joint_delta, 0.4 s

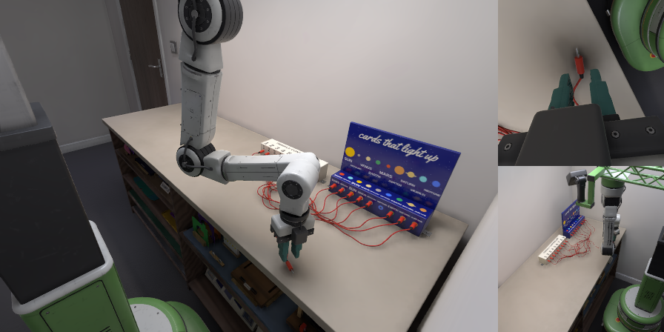R joints 63 -17 6 123 2 -106 43, 354 -261 48, 1 1 -100, -93 36 0, 25. Torso joints 586. Base. Camera -31 -548 576, 57 66 -50, 76 -65 0

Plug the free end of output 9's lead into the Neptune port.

R499498496494493510512500 B500500500
